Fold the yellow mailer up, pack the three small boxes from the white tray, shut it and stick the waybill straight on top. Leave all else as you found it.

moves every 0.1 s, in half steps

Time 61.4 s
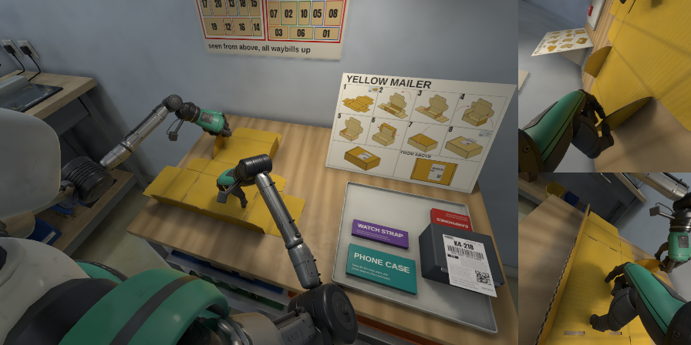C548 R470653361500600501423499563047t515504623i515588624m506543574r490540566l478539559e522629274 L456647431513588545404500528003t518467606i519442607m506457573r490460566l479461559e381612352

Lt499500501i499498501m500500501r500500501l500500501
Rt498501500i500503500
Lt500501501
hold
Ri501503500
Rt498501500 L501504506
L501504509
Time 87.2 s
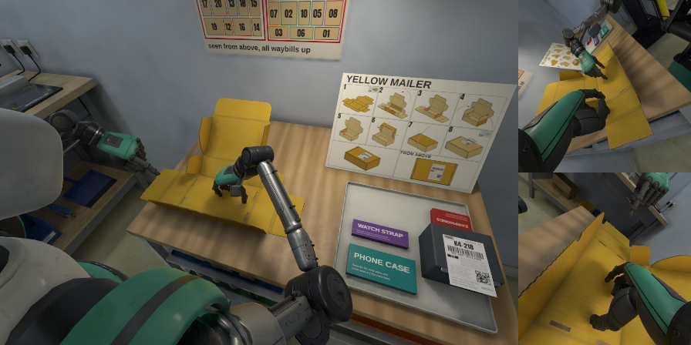C548 R468653363500600501407500537047t515504623i515589624m506543574r490540566l478539559e521626282 L399630374507598518402503519000t533422595i529390621m505460564r490462559l478463555e322619320

L479496395511512503500e472516414
L485500415509510504500
L490504443508510502500
Rt499502501 L496522474507506500500
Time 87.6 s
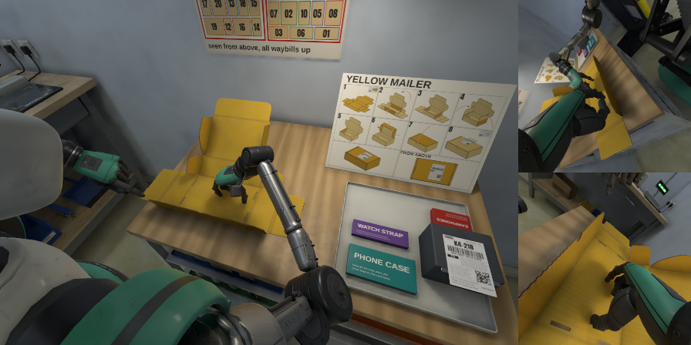C548 R468653363500600501407500537047t515504623i515589624m506543574r490540566l478539559e521626282 L396629356508596526404500527000t533422595i529390621m505460564r490462559l478463555e318623304

L499542494507502500500
L499566503506500499500
Rt499503500 L503582508508500497500
L508592521511500498500
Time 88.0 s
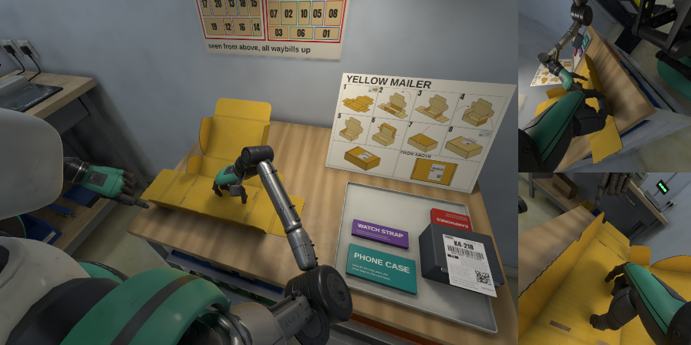C548 R468653363500600501407500537047t515504624i515589624m506543574r490540566l478539559e521626282 L395641355509594532404500528000t533422595i529390621m505460564r490462559l478463555e320627293

L516588537512500497500
L517550553506500499500
Rt499503501 L514508564498500501500
L522490566489500502500e518502590
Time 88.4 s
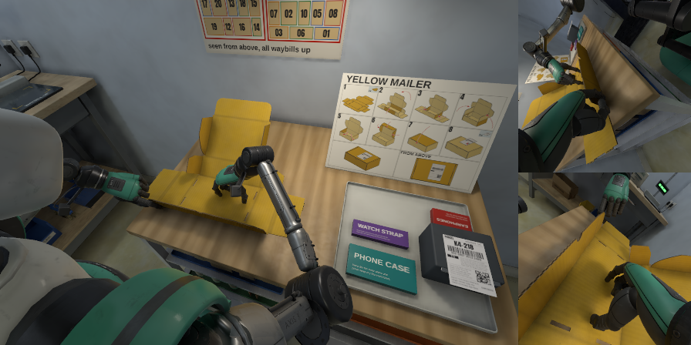C548 R468653363500600501407500537047t515504623i515589624m506543574r490540566l478539559e521626282 L398652365510593536404499528000t533422595i529389621m505460564r490462559l478463555e322629296

Rt499504501 L538490561483500503500i500501500e531502599
L559488550480500505500e544502605
L574486532475500506500i499501501e557502599
L579480502474498507500e561506580
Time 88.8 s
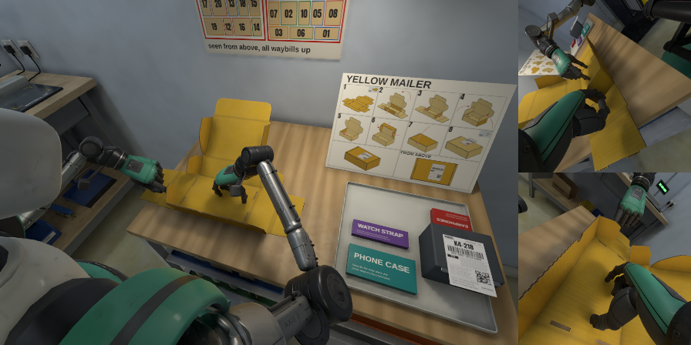C548 R468653363500600501407500537047t515504624i515589624m506543574r490540566l478539559e521626282 L409650373506597522404499529000t533422595i529392622m505460564r490462559l478463555e331629317

L578474475474498507500i499499500
L562478452477498505500i499498499
Ri499505500 L543488440483500503500
L523500443485500502500i500497499
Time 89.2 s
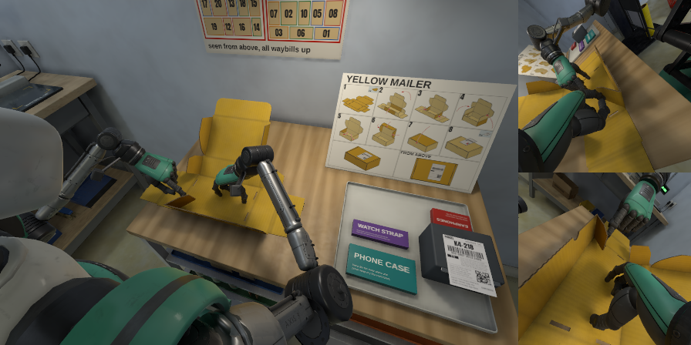C548 R468653363500600500407500537047t515505624i515589624m506543574r490540566l478539559e521626282 L422645364501600506404499528000t533422595i528392622m505460564r490462559l478463555e340631325

L510508456486500504500i501497499
Rt499504500 L502510477
Ri499505501 L500506493496500500500
Li502499499
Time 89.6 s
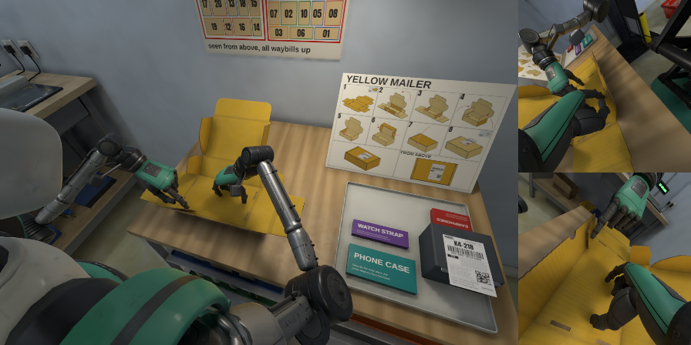C548 R468653363500600501407500537047t515505624i515589624m506543574r490540566l478539559e521626282 L423646357499600500404499528000t533422595i528390621m505460564r490462559l478463555e340632324

Rt499505500 L500500507
L499492529i502499500
Ri500505499 L494482551i501500500
L481482561
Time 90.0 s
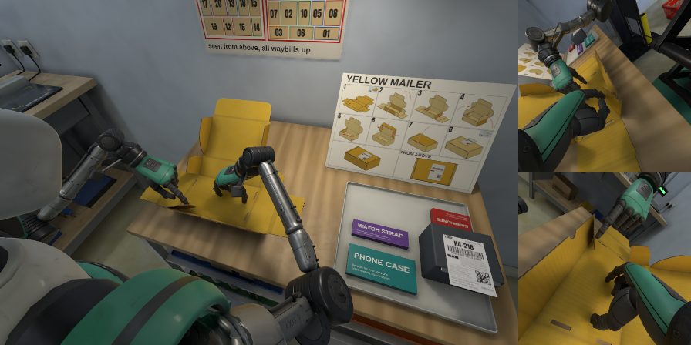C548 R469653362499600501407499537046t514505623i514589625m506543574r490540566l478539559e521626281 L422644361500600500404500528000t533422595i529388621m505460564r490462559l478463555e341631327

L469486557
Rt500505501 L462490545i499501501
Ri500504499 L458492531
Rt500506500 L459494518
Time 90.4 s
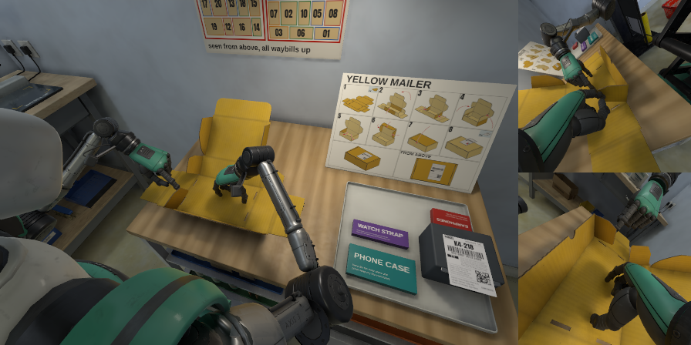C548 R469653363500600501407500537046t515505624i515590624m506543574r490540566l478539559e521626281 L415641371500600500404500528000t533422595i529390621m505460564r490462559l478463555e339627329

L461490510499500498500
L455470511497500492500
Rt500507501 L450450522496502486500
L462454549494500487500e483468522
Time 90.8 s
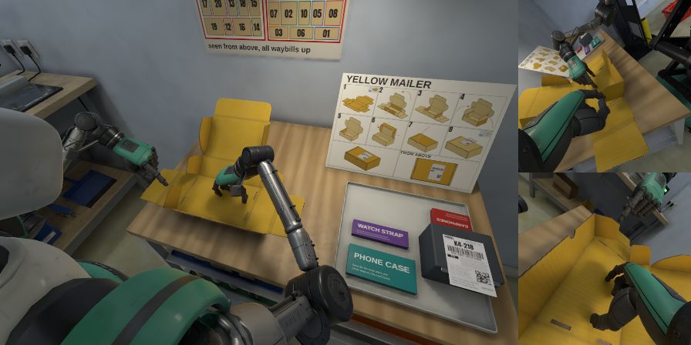C548 R469653363501600500407500537046t515505623i515591623m506543574r490540566l478539559e521626282 L406635373505600499404506528000t533422595i528390622m505460564r490462559l478463555e334625328

L483472567496500490500e503468538
Rt500507500i500503500 L497490552
Rt500508500 L502500522
hold
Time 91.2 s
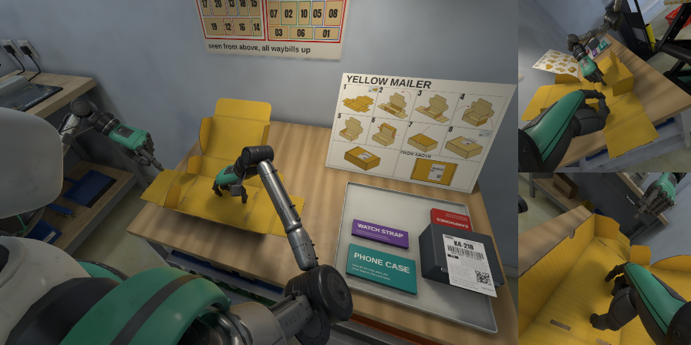C548 R469653363501600500407500537046t515505623i515590623m506543574r490540566l478539559e521626282 L404631382510599497405510528000t533422595i528390622m505460564r490462559l478463555e335621333

Ri499502501 L502502503500500500500
R500526500 L507500503
R500506500 L536484494500500504500
R500482500 L569468485502500511500
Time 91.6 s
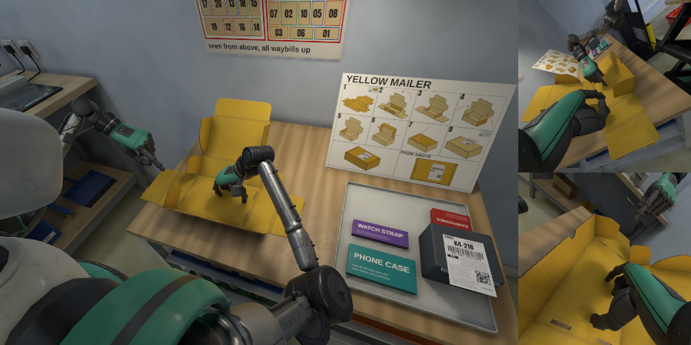C548 R469653362500600500407500537044t515508624i515590624m506543574r490540566l478539559e521626282 L406630381509600497404509528000t533422595i528390622m505460564r490462559l478463555e336621334

R500458500 L586458479504500514500
R506440499t500496500i500499500 L582458477504500514500e548478548
R530436491500502500500t500493500i500498500 L552472484e529480531
R554438485t500492500 L519490493501500502500
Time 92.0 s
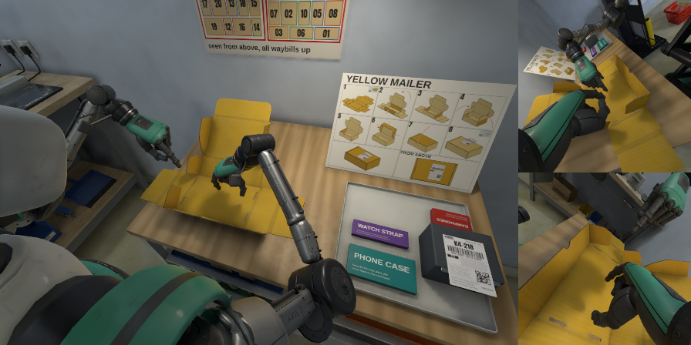C548 R471643362500600500407500537043t515509624i514591624m506543574r490540566l478539559e523623283 L421622377499600499404499528000t533422595i528390622m505460564r490462559l478463555e345617344

R577438483500504500500
R587440481
R593446480498502501500
R591452483498504501500
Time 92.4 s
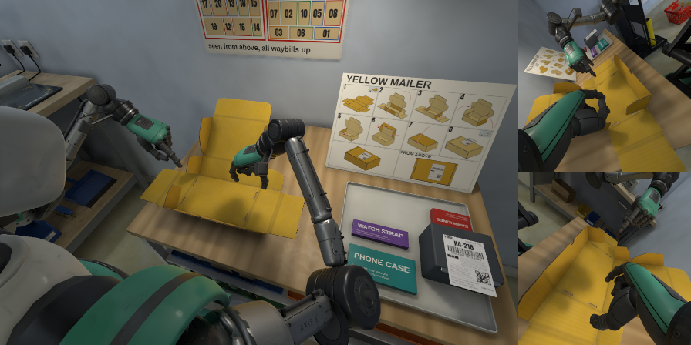C548 R488630358500600500408500539047t515504624i514590624m506543574r490540566l478539559e531617279 L422622377500600499404500528000t533422595i528390622m505460564r490462559l478463555e345617343

R586466498500508500500
R582482515499512498500
R580492523497516499500
R581494527500516500500
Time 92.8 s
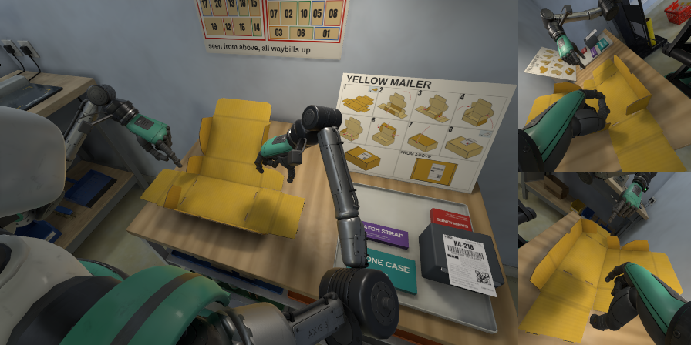C548 R506625360499600499412500547047t515504624i514590624m506543574r490540566l478539559e535612277 L422622377500600499404500528000t533422595i528390622m505460564r490462559l478463555e345617343

R580494530500516500500
R573494530500516500500
R545496519
R517500508501504497500
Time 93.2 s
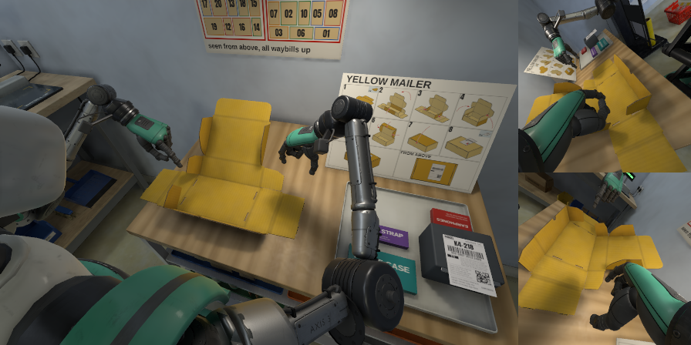C548 R520624365499600499417499555047t515504624i514590624m506543574r490540566l478539559e536609279 L422622377500600499404500528000t533422595i528390622m505460564r490462559l478463555e345617343

hold
hold
L500500500
hold
R499500498
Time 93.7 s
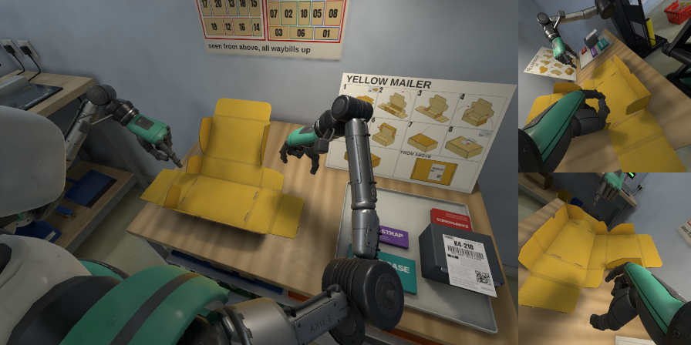C548 R521624365500600499417500556047t515504624i514590624m506543574r490540566l478539559e536609279 L422622377500600499404500528000t533422595i528390622m505460564r490462559l478463555e345617343

L499500498
R499498498
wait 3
Lt500501502
Lt498515515i496501500m500500501
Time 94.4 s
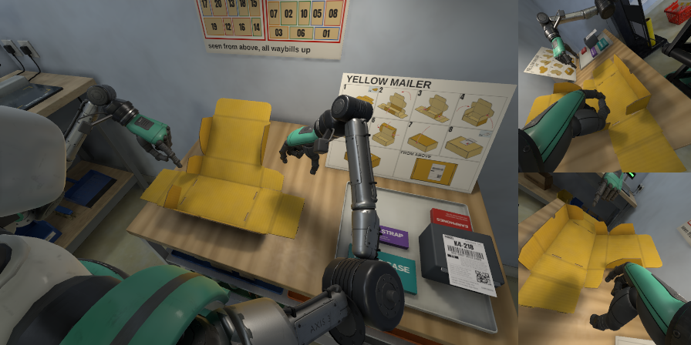C548 R521624365500600499417500556047t515504624i514590624m506543574r490540566l478539559e536609279 L422622377500600499404500528000t533423595i528390622m505460564r490462559l478463555e345617343

Lt493546531i491502502m501499505r500500501l500499501
Lt487574528i489503502m501499506r500498505l500500501
Lt486569515i491504502m501498508r500499505l500499504
Lt488549499i495503501m500497506l501499503
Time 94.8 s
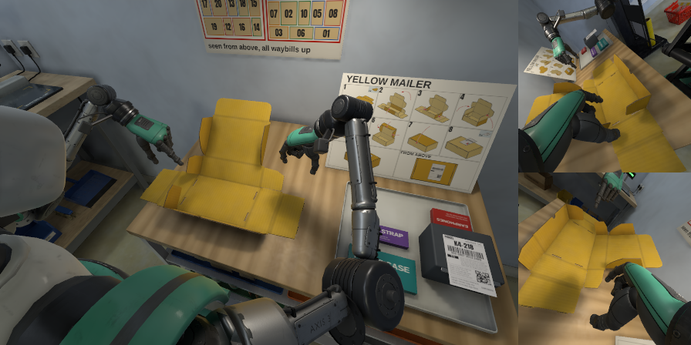C548 R521624365500600499417500556047t515504624i514590624m506543574r490540566l478539559e536609279 L422622377500600499404500528048t522488628i517393623m506459570r490461563l478462556e345617343

Lt493524495r500500502l501499503
Lr500499501
Lr500499501
Rt504502500i501502499m500500501 Lr500499501
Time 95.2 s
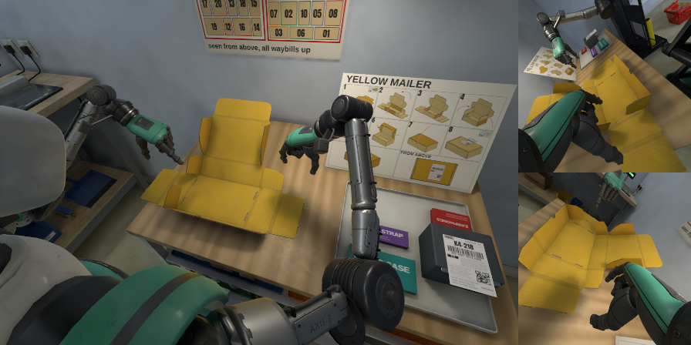C548 R521624365500600499417500556047t515504624i514590624m506543574r490540566l478539559e536609279 L422622377500600499404500528072t515512623i515394624m506456574r490461565l479461559e345617343

Rt530517500i502514497m499499515r500499505l501500501 Lr500499501
Rt552542489i506533489m497528545r498509535l500501516
Rt553564471i507542481m497581545r494551554l492522541
Rt525574457i508533481m499602515r492596531l481563537
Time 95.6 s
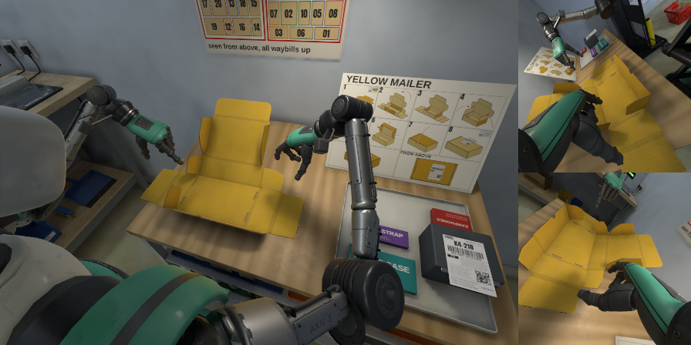C548 R521624365500600499417500556040t566540615i519621615m504570620r488549602l479540579e536609279 L422622377500600499404500528072t515512623i515394624m506456574r490460566l479461559e345617343

Rt491563459i507517488m501578487r492595497l480580510
Rt481537476i505509492r499558477l488558490
Rt487513492i503503497m500507494l497521488
Rt496497506i502495505m500475514r502497502l501501498
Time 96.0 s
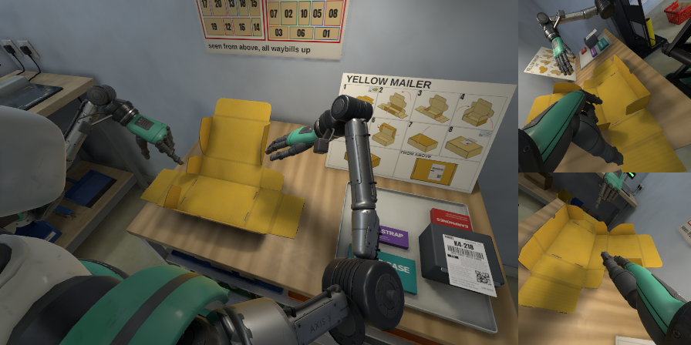C548 R521624365500600499417500556027t560601575i527640601m504647608r482644600l460617592e536609279 L422622377500600499404500528072t515512623i515394624m506456574r490460566l479461559e345617343

Rt492489514i502482515m500421512r503445522l503477512
Rt483483517i502476517m501398472r506402498l512436504
Rt475482512i502483511m501423445r507407457l517424473
Rt482488506i501489506m501470449r504448441l513448451
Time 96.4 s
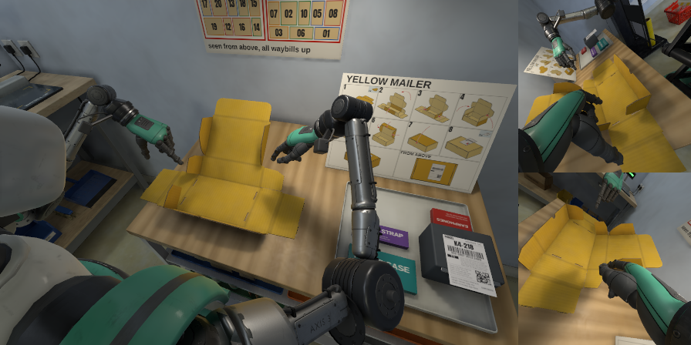C548 R521624365500600499417500556000t543585593i529618618m505543591r489548601l470554596e536609279 L422622377500600499404500528072t515512623i515394624m506456574r490460566l479461559e345617343

Rt490497499i500492504l507484459
Rt498498500i499494503m500500493r500500487l503499486
Rt499498501m500501495r500501494l501500496
R503512517502504499500t500497501 L522502491t500489502i500505502
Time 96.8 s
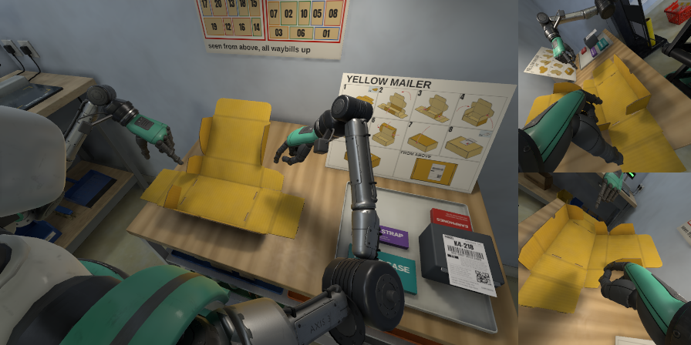C548 R521624365500600499417500556000t534580594i529610621m505540567r490537561l478537557e536609279 L422622377500600499404500528072t515512623i515394624m506456574r490460566l479461559e345617343

R510530546505510497500t501498500 L563504477t500484501i499511502
R516546568508514495500t499499500m500500499 L590506467t500486500i499511501
R519550576508514495500 L593510468t500496500i500511499
R514540557507512496500 L576514471t500498499i500503500
